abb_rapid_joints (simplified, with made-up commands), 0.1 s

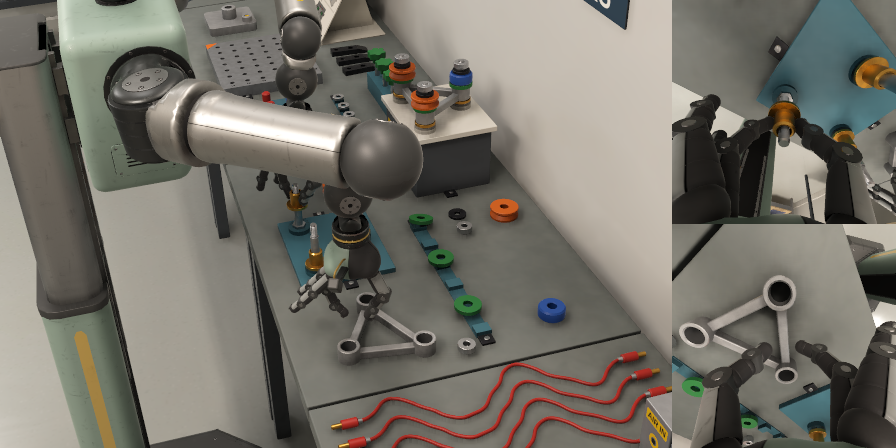R joints 97 49 -126 134 -64 -17 19, 341 -228 57, 1 0 -100, -87 50 0, 26, tips 0 -23 145, 23 101 131, 0 21 147, -23 100 131. L joints 95 31 -113 133 -68 -6 -50, 317 106 95, -10 -6 -99, 51 -86 0, 20, tips 0 20 145, 23 -77 145, 0 -18 147, -23 -77 145. Torso joints 804. Base. Camera 45 -1434 1067, 18 81 -56, 96 -26 -6
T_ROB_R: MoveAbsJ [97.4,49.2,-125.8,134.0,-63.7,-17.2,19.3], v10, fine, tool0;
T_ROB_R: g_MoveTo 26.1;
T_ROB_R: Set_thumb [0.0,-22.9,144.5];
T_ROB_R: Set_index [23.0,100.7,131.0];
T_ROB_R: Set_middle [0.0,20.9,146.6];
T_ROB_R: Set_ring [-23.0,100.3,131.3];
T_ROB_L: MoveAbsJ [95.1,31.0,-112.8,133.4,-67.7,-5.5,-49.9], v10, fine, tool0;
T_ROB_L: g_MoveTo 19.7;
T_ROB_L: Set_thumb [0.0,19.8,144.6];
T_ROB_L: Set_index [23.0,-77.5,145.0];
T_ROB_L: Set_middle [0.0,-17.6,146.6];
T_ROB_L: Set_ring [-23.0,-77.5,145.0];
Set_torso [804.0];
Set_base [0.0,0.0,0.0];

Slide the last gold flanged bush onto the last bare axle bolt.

T_ROB_R: g_MoveTo 25.9;
T_ROB_R: Set_thumb [0.0,-22.8,144.6];
T_ROB_R: Set_index [23.0,103.4,128.3];
T_ROB_R: Set_middle [0.0,20.8,146.7];
T_ROB_R: Set_ring [-23.0,103.1,128.0];
T_ROB_L: MoveAbsJ [92.5,30.4,-114.9,131.3,-66.1,-8.7,-52.0], v150, fine, tool0;
T_ROB_L: g_MoveTo 4.7;
T_ROB_L: Set_thumb [0.0,8.1,140.6];
T_ROB_L: Set_index [23.0,-77.6,144.9];
T_ROB_L: Set_middle [0.0,0.2,139.7];
T_ROB_L: Set_ring [-23.0,-77.6,144.9];
Set_base [0.0,-0.1,0.0];
